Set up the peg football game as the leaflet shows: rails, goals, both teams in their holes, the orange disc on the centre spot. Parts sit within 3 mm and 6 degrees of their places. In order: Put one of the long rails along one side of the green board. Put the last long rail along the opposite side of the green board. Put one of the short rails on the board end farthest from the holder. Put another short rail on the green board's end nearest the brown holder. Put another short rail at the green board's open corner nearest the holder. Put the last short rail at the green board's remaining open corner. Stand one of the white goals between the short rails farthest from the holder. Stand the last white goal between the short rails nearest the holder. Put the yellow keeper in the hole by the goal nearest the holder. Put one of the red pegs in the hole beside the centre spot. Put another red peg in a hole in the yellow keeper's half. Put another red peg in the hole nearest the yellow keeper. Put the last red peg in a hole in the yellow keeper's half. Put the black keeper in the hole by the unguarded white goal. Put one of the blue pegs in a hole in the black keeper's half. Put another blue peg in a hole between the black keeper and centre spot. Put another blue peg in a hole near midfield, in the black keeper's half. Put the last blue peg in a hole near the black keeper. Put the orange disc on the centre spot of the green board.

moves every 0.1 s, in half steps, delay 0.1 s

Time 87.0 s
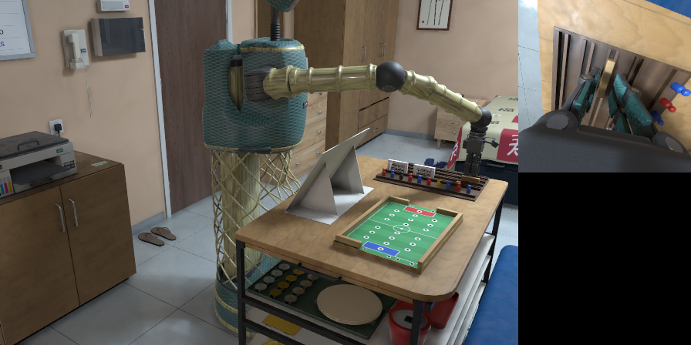C520 R727668718501600500442500419026e620563688

hold
hold
R498498499
hold
hold
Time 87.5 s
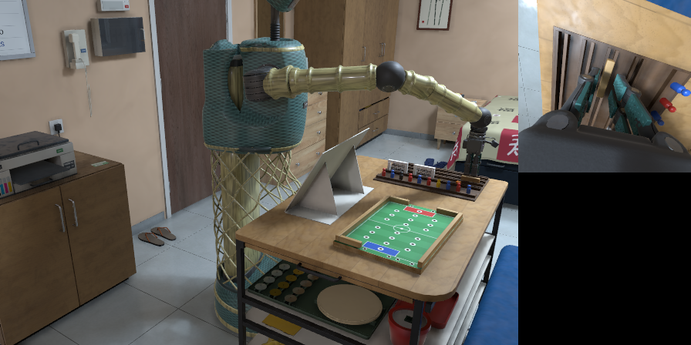C520 R727668717501600500442500419026e620562687

R500500500
hold
R500508500
R500522500
R500534500
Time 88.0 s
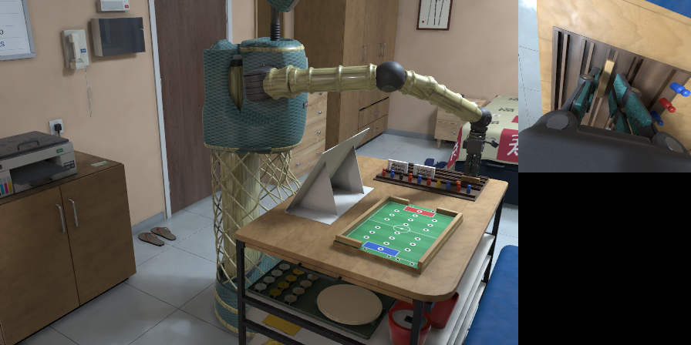C520 R727669717501600500442500419026e620564688

R500532500
R500524500
R500512500498498499500
hold
